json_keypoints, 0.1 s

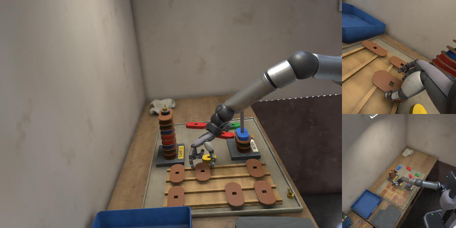R 599 -437 55, 29 29 -91, 71 -70 0, 38, tips 12 4 104, 13 74 105, 5 37 62, -8 34 55. Base. Camera 1226 199 622, -58 -72 -38, -74 66 -11
{"arm": {"points": [564.3, -471.7, 164.3, 578.0, -416.5, 54.7, 619.4, -457.3, 54.8], "thumb": [12.2, 4.4, 104.4], "index": [12.5, 73.7, 105.5], "middle": [5.2, 36.5, 62.2], "ring": [-8.3, 33.8, 55.1]}, "base": [0.0, 0.0, 0.000]}

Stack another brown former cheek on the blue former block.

{"arm": {"points": [564.4, -471.9, 139.6, 579.5, -417.9, 30.0, 618.4, -456.6, 30.1], "thumb": [12.2, 6.0, 104.4], "index": [12.5, 72.2, 105.5], "middle": [5.2, 36.5, 62.1], "ring": [-8.3, 33.8, 55.2]}, "base": [0.1, 0.1, 0.000]}
